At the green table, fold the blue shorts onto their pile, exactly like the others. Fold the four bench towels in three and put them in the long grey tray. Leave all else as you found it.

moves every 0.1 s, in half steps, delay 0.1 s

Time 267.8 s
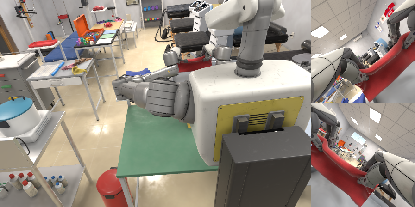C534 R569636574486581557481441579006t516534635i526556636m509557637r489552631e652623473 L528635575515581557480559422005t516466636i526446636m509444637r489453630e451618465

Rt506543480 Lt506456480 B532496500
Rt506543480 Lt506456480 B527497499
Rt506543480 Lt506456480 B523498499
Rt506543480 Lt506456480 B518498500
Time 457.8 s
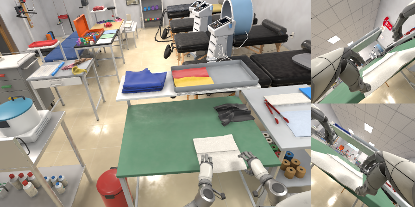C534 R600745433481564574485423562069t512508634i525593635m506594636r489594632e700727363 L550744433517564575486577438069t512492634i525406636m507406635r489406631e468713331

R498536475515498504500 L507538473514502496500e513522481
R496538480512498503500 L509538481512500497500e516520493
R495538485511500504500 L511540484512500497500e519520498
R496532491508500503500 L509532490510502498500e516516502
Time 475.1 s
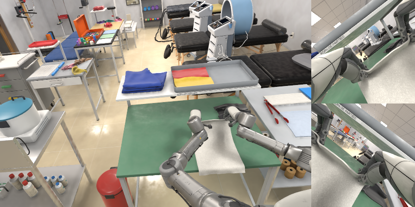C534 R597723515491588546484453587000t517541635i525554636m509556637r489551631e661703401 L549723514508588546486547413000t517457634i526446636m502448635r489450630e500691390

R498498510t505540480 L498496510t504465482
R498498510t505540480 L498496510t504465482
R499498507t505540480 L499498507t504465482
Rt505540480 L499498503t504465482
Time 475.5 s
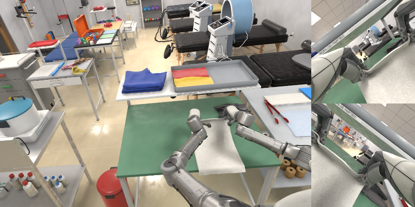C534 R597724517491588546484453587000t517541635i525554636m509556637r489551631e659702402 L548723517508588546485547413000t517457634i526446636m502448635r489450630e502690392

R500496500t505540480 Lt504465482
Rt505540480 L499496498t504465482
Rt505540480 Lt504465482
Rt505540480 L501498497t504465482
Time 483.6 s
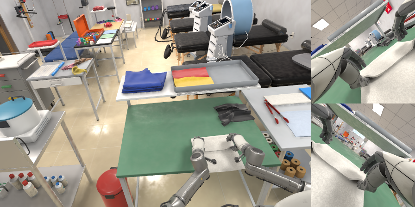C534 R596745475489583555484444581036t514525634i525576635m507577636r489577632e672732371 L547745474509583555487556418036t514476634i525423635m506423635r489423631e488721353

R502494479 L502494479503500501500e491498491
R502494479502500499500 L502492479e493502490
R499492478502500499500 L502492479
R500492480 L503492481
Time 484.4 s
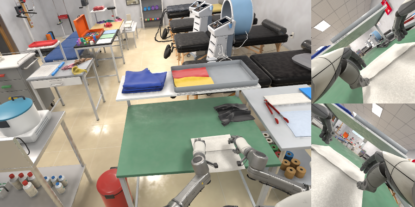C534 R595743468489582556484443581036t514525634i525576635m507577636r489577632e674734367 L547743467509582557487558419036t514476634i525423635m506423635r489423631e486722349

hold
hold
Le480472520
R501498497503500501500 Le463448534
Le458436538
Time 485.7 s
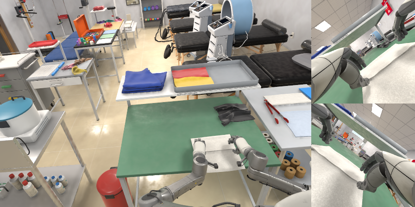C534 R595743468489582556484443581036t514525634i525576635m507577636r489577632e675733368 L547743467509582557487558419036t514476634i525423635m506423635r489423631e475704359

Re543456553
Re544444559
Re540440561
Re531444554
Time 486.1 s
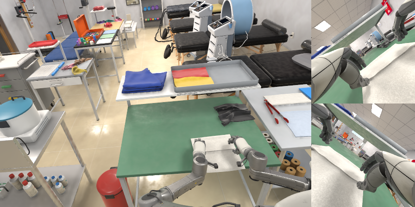C534 R595743468489582557484442580036t514525634i525576635m507577636r489577632e684723379 L547743467509582557487558419036t514476634i525423635m506423635r489423631e475704359

hold
hold
hold
hold
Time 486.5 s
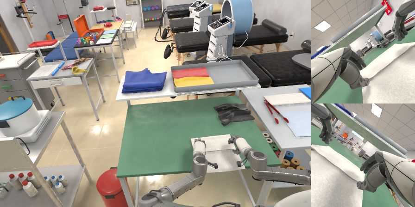C534 R595743468489582556484443580036t514525634i525576635m507577636r489577632e686719383 L547743467509582557487558419036t514476634i525423635m506423635r489423631e475704359

R502492486503498501500t499497500i500504500m500503500r500504500 L501492487t499503500i500496500m500496500r500496500
R503488472t499493500i500507500m500507500r500507500 L500486471502502499500t499507500i500493500m500493500r500493500
R504484455505498502500t498490500i500510500m500510500r500510500e515506485 L501482453506502499500t498510500i500490500m500491500r500490500
R503482444507498501500t498489500i500510501m500510500r500510500e518510481 L501482443508504499500t498511500i500490500m500490500r500490500
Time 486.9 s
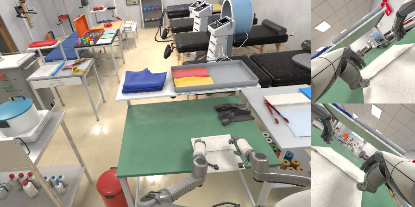C534 R596741463488581558484441579049t513518634i525584635m507584636r489584632e688720380 L547741462510581558487559420050t513482634i525416635m506416635r489416631e472704355

R505486437507498501500t498490500i500510501m500510500r500510500e519514474 L502486440508504499500t498510500i500490500m500490500r500490500
R505492438507498501500i500506500e517518470 L502492440508504499500
R505498438510498502500e516518467 L504498439510504498500
R505504437512498503500e516522462 L503504437513504499500
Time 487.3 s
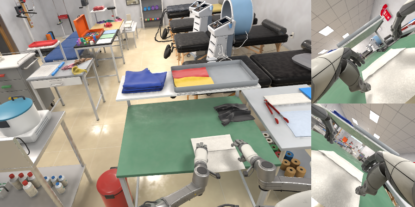C534 R596739450486577562483436575068t512509634i525593636m507593636r489594632e692724374 L547739450513577563485564425069t512492634i525407635m506407635r489406631e468706345

R505512432517496503500e517524455 L503510433516504497500e494528437
R506518430520496504500e518524452 L504518430518504496500e500532430
R506526434520496504500e516522453 L503526433520504496500e504534430
R505530443518498505500e512518458 L505532443520504496500e509530441
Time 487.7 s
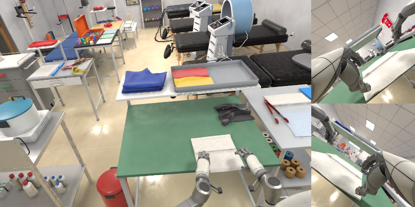C534 R597742436482568572484426566069t512508634i525593635m507594636r489594632e696729364 L548742436516568572485574434069t512492634i525406635m506406635r489406631e468712331

R502536460518498505500 L504536459517502494500e513526459
R500538476517498503500 L504538474515502495500
R498542486515498504500 L507542486515502495500
R497540488513498505500 L509540491514500498500
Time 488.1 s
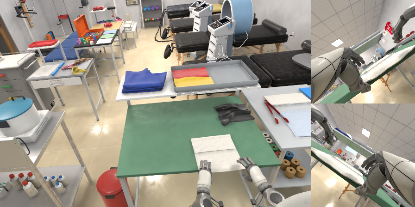C534 R597750430479557579486418556069t512508634i525593635m507594636r489594632e696732358 L548750430519557580487582444069t512492634i525406635m506406635r489406631e470717324

R498532496510500502500 L507532497510500498500
R501522506505500502500 L504522505
R499512518503500501500 L501512517502502499500
R498508525 L500508524
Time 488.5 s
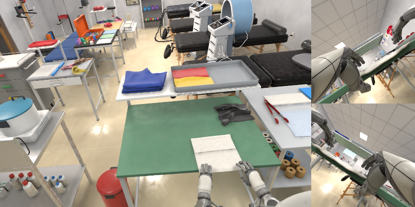C534 R596755432478553582487415551069t512508634i525593635m507594636r489594632e694733358 L549755431520553582488585448069t512492634i525406635m506406635r489406631e473719326

R499504527 L501504526
R500500524 L500500524
R501496522 L499496522
R502496519e497490519 L499496518
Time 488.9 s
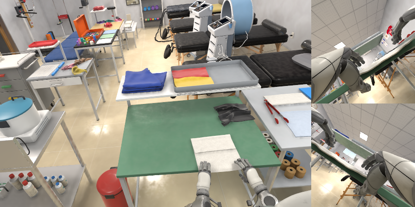C534 R596756437479553582487415551069t512508634i525593635m507594636r489594632e692732361 L549756437520553582488585448069t512492634i525406635m506406635r489406631e474720330

R502496514 L501496513
R500498511 L500496511
hold
hold
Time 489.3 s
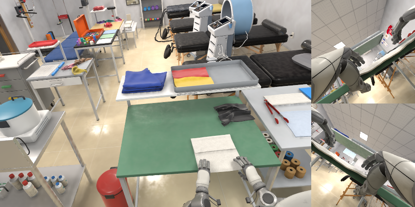C534 R596756440479553582487415551069t512508634i525593635m507594636r489594632e692731363 L549756439520553582488585448069t512492634i525406635m506406635r489406631e475719332

hold
R503496497t501503500i500497500m500496500r500497500 Lt501496500i500504500m500503500r500503500
R503496497t501505500i500495500m500495500r500495500 L501496497t501495500i500505500m500505500r500505500
R503496497i500495500m500495500 L500494496t501495500i500505500m500505500r500505500
R502496495t501504500i500495500m500495500r500495500 L500494496t501496500i500505500m500505500r500505500
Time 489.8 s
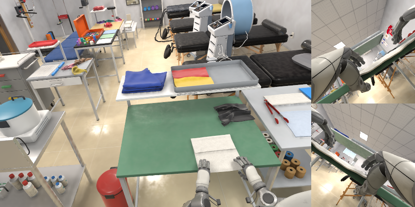C534 R596756439479553582487415551061t512512634i525589635m507590636r489590632e692731363 L549755439520553582488585448062t512488634i525411635m506410635r489410631e475719332

R502494495t501504500i500495500m500495500r500495500 L500496496t501496500i500505500m500505500r500505500
Ri500495500m500495500r500495500 L500496496t501496500i500505500m500505500r500505500
R503496497t501504500i500495500m500494500r500495500 L500494496t501496500i500505500m500505500r500505500
R503496497t501504500i500495500m500494500r500495500 Lt501496500i500505500m500505500r500505500
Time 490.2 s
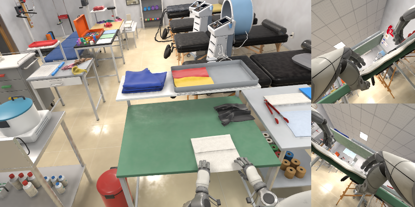C534 R596755439479553582487415551051t513516634i525583636m507583636r489584632e693731363 L549755438520553582488585448051t513483634i525417635m506416635r489416631e474719331

R502494495t501504500i500495500m500494500r500494500 L500496496t501496500i500505500m500505500r500505500
Rt501504500i500495500m500494500r500494500 L500496496t501496500i500505500m500505500r500505500
R503494497t501504500i500495500m500494500r500494500 L500494496t501496500i500505500m500505500r500505500
R503496497t501504500i500495500m500494500r500494500 L500494496t501496500i500505500m500505500r500505500
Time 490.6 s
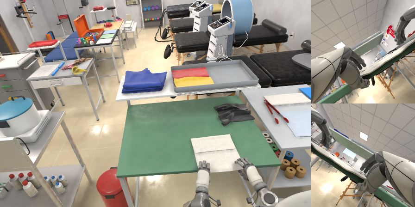C534 R596754438479553582487415551039t514521634i525577636m507575636r489577632e693731362 L548754438520553582488585448039t514478634i525423635m506423635r489422631e474719331

R502496495t501504500i500495500m500494500r500494500 L500496496t501496500i500505500m500505500r500505500
Rt501504500i500495500m500494500r500494500 L500498496t501496500i500505500m500505500r500505500
R502498495t501505500i500495500m500494500r500494500 L500498496t501496500i500505500m500505500r500505500
R502498495t501505500i500495500m500494500r500494500 L500496496t501496500i500505500m500505500r500505500
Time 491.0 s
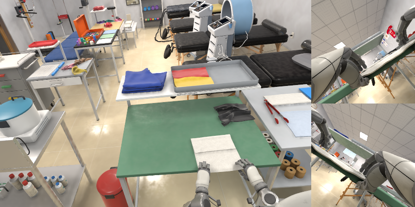C534 R597754438479553582487415551026t515526634i525570636m507567636r489569632e694731362 L548754437520553582488585448028t515473634i525430636m506429635r489429631e474719330

Rt501505500i500494500m500494500r500494500 L500496496t501496500i500505500m500505500r500505500
R503496497t501505500i500494500m500494499r500494500 L500498496t501496500i500505500m500505500r500505500
R502496495t501505500i500494500m500494499r500494500 L500498496t501496500i500506500m500505500r500505500
Rt501505500i500494500m500494499r500494500 L500498496t501496500i500506500m500505500r500505500
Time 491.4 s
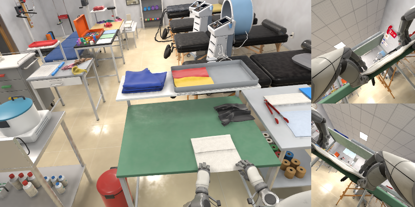C534 R597754437479553582487415551013t516533634i525563636m507561636r489561632e694731361 L548753437520553582488585448016t515468634i525436636m506436635r489435631e473718330

R502498495t501505500i500494499m500494499r500494499 L500496496t501496500i500506500m500505500r500505500
Rt501504500i500493499m500493499r500494499 L500496496t501496501i500506500m500505500r500505500
R502500495t501505500i500494499m500493499r500495500 L500498496t501496500i500507499m500505499r500506500
R502500495t501506500i500494499m499498499r500496500 L500498496t501495500i500507498m500506499r500506500
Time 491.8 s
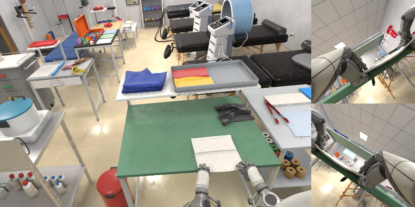C534 R597753436479553582487415551005t516537635i525558636m507557637r489555632e694731361 L548753436520553582488585448006t516464635i525443636m506442636r489442632e473718329

Rt501507500i499494499 Lt501493500r500506500
Rt501508499i499498499 Lm500506500
Rt502509499 Lt501490497i498505498m500504498
Rt502518494i497490496m500493497 Lt503475491i496513495m499510495
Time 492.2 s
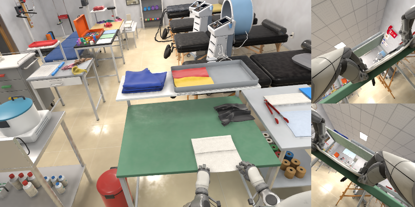C534 R597753436478553582487415551002t516538636i526556636m506557636r489553632e694731361 L548753436520553582488585448003t516463636i526445636m507443638r489447632e473718329

Rt504531487i495482493m500489495 Lt505463483i494521491m499514492
Rt506541479i494476489m499486493 Lt505460480i493523489m499515492
Rt505540479 Lt505460480
Rt505538480i491480490 Lt505460480
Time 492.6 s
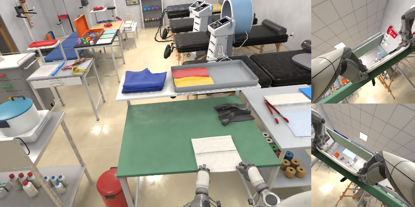C534 R597753436478553582487415551000t517543635i527553635m506556636r489553632e694731361 L548753436520553582488585449001t516462635i525447635m506443637r489448632e473718329

Rt505537480m500487493 Lt505460480
R504502498497500499500t505537481i493478489 L500500496t505460480
R504496494t505537481i493477489 L499494494496498502500t505460480
R504488489495500498500t505536481 L500486489495498502500t505460480
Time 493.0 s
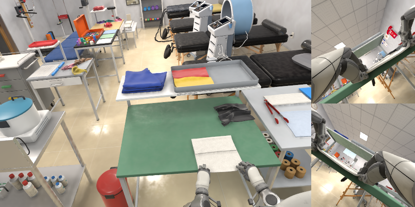C534 R597752435478554582486416552000t517544634i526555636m508556636r489552632e695731361 L548752435520554582488584448000t517461635i525447635m506442637r489448632e472718328

R504480485492500497500t505536481 L500480485492500501500t505460480
R504474480490502498500t505536481 L500474480492500501500t505460480
R505474478490502498500t505536481 L501472478492500501500t505461480
R504474479492500497500t505536481 L501474478493500503500t505461480
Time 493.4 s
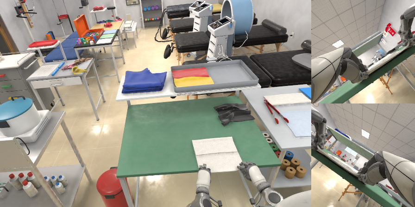C534 R597748432480559578485420558000t517544634i526555636m508556636r489551632e696732359 L548748431519559579487581443000t517461635i525447635m506443637r489449632e470717324

R504476480492500497500t505536481e507496501 L500476480491500504500t505461480e485486491
R504476479490500498500t505536481 L500476480490500502500t505461480e484484494
R504476479490500498500t505536481 L499474478490500502500t505461480e486484493
R504476479490502498500t505536481 L500476476490498502500t505461480e486486493
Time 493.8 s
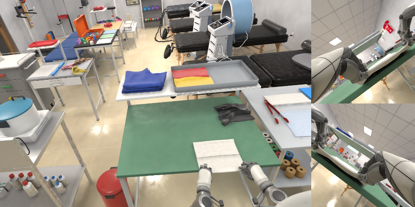C534 R597744427480565573483424563000t517544634i526555636m508556636r489551632e698731358 L548743427518565574485576437000t517461635i525447635m506443637r489449632e467714322

R503476477490502498500t505536481 L499476478488498503500t505461480
R503476477489502496500t505536481 L499476478488498503500t505461480
R503478477488502497500t505536481 L501476478489498505500t505461480
R503478477488502497500t505536481 L501478478489498505500t505461480
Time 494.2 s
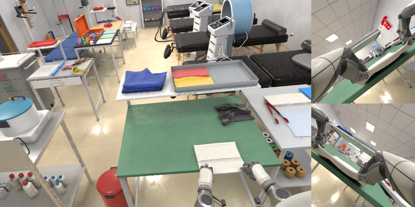C534 R597739423482571568483430569000t517544634i527555636m508556636r489551632e697732357 L548739422516571568484570431000t517461635i525447635m505443637r489449632e464710322

R505478476488502497500t505536481 L500478476488498503500t505461480
R505478476489502496500t505536481 L500478476488498503500t505461480
R502478475489502496500t505536481 L500478476486498504500t505461480
R502480475488502497500t505536481e483502506 L500480476486498504500t505461480
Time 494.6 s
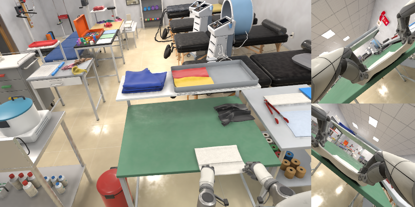C534 R597735418484577562482436575000t517544634i527555636m508556636r489551632e694734356 L548735417514577562484563424000t517461635i525447635m505443637r489449632e462706323

R502480475488504497500t505536481e484502507 L500480476488498503500t505461480
R504482479489502496500t505536481e483504506 L501482478489498505500t505461480
R503486483491502495500t505536481e486504502 L500486480491498504500t505461480
R503490488t505536481e490502502 L499490487495498502500t505461480
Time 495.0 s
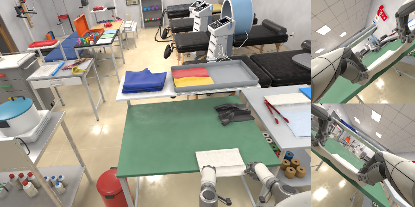C534 R597732413487582555482443580000t517544634i527555636m508556636r489551632e691734357 L548732413512582555483557419000t517461635i525447635m505443637r489449632e460703325

R503494492497502499500t505536481 Lt505461480
Rt505536481 L499496498t505461480
R504500500t505536481 Lt505461480
Rt505536481 Lt505461480
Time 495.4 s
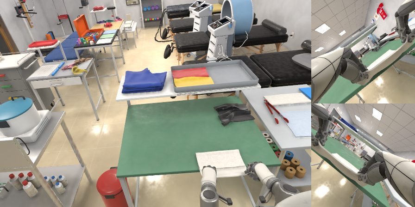C534 R597732412487583554482444581000t517544634i527555636m508556636r489551632e690735357 L548731412512583555484556419000t517461635i525447635m505443637r489449632e460702325

Rt505536481 Lt505461480
Rt505536481 Lt505461480
R505500496t505536481 L498500496t505461480
R505500491t505536481 L499500494t505461480
R505500487t505536481 L501500488t505461480
R504500485t505536481 L500500485t505461480
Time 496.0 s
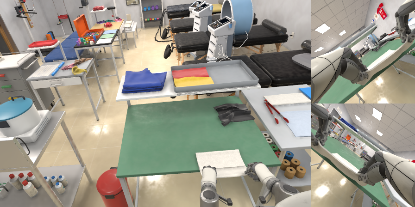C534 R597732411487583554482444581000t517544634i527555636m508556636r489551632e690735356 L548732411512583555484556419000t517461635i525447635m505443637r489449632e460703324

R505500487t505536481 L500500485t505461480
R505500491t505536481 L500500489t505461480
R505500498497500499500t505536481 L500498496498500501500t505461480
R504496505493500499500t505536481 L500494504495500502500t505461480
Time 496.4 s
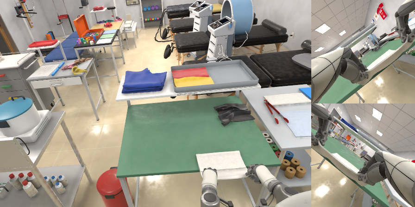C534 R597732409488583554482444581000t517544634i527555636m508556636r489551632e690736355 L548732409512583555484556419000t517461635i525447636m505443637r489449632e459703322

R503490512490500498500t505536481 L499490513491500504500t505461481
R503486521490500498500t505536481 L498486521488500503500t505461480
R502482525490500498500t505536481 L498482525488500503500t505461480e495474548
R504480529489500496500t505536481 L500480529488498503500t505461480e494474551
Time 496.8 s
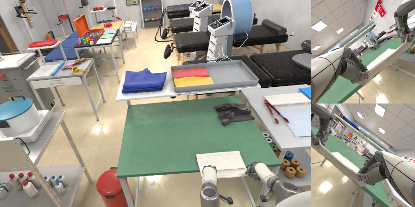C534 R597730412488587548481450585000t517544634i527555636m508556636r489551632e688735359 L548730412511587549483550415000t517461635i525447635m505443637r489449632e459699330

R503480531489502496500t505536481 L499480531489498505500t505461480e498474549
R503482531488502497500t505536481 L499482531489500505500t505461480e499472547
R503484531488502497500t505536481 L499484531488500503500t505461481e499470547
R503486531485500496500t505536481 L499486531484498503500t505461481
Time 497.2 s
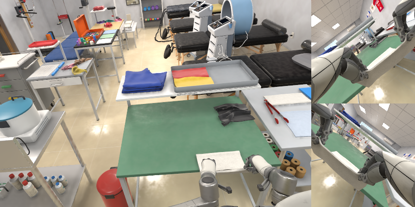C534 R597727418490591540480459589000t517544634i527556636m508556636r489551632e684732366 L548727418509591541482542411000t517461635i525447635m505443637r489449632e459694340

R502486534483502497500t505536481 L498486534482498504500t505461481
R502488534483502497500t505536481e483478540 L498486536483498506500t505461480
R503488536485502496500t505536481 L498486536485498505500t505461480
R503490536484502494500t505536481 L498488536483498506500t505461481
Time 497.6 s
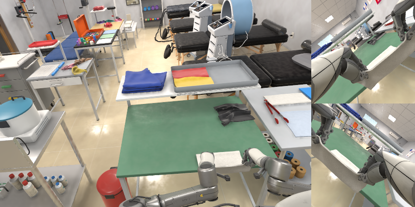C534 R597725425493595529480470593000t518544634i527556636m508556636r489551632e680728374 L548725425507595529482530406000t517461635i525447635m505443636r489449632e460688350

R503492536482502495500t505536481 L497490537483498506500t505461481
R504494538480502496500t505536481 L497492538482498504500t505461481
R504496538481502497500t505536481 L497496538482498504500t505461481
R503500540480502496500t505536481 L498500540480498504500t505461481
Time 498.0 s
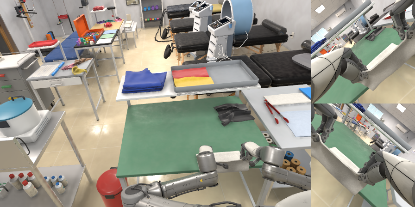C534 R597725432496599516480484597000t518545634i527556636m508556636r489551632e676725380 L548725432504599517482517403000t517461635i525447635m505443636r489449632e462682359

R503504540480502496500t505536481 L498504540480498504500t505461481
R505506540480502496500t505536481 L498504540480498504500t505461481
R505508540480502496500t505536481 L498506540480498504500t505461481
R505510540480502496500t505536481 L498508540480500504500t505461481e524474544
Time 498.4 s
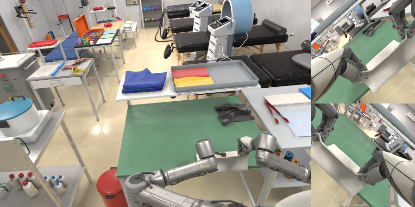C534 R596726440499600501480499598000t518545634i527556636m508556636r489551632e671720386 L548726440501600502483502402000t517461635i525447635m505443636r489449632e467678369

R504512538480502496500t505536481 L498510536480500504500t505461481
R504512533482502495500t505536481 L499510531481498506500t505461481
R504512529483502497500t505536481 L498512529483498506500t505461481
R505514526485500496500t505536481 L499512527485500505500t505461481
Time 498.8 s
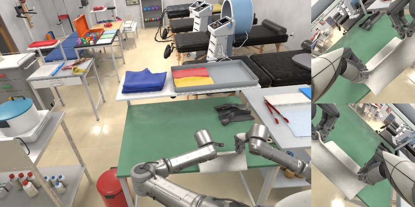C534 R596729447502599487481513597000t518545634i527556636m508556636r489551632e667716390 L548729447498599487483487402000t517461635i525447635m505443636r489449632e472674376

R505516526486500498500t505536481e491480519 L498514525486500504500t505461481
R504516524488502497500t505536481e493480518 L498516525486500504500t505461481
R506518524488502497500t505536481 L498516525486498504500t505461481
R505522522488500497500t505536481 L499520522486498504500t505461481
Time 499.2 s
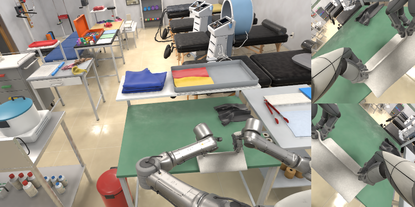C534 R596733452504597476482524595000t518545634i527556636m508556636r489551632e665713394 L548733452497597476484476404000t517461635i525447635m505443636r489449632e478673382

R505522522488500497500t505536481 L498522521488500503500t505461481
R504524520488500497500t505536481 L497522519488500503500t505461481
R503524516486500498500t505536481 L497524517486500504500t505461481
R505526515488502497500t505536481 L498526516486500504500t505461481
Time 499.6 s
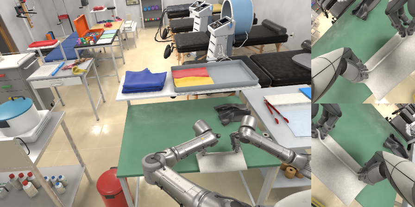C534 R596738456506594466482534592000t518545634i527556636m508556636r489551632e662710396 L548738456495594466484466407000t517461635i525447635m505443636r489449632e483674387

R506524513490502498500t505536481 L499522513488500503500t505461481
R506520508490500498500t505536481 L498518510493500503500t505461481
R504512505t505536481 L497512503495500502500t505461481
R505504502t505536481 Lt505461481
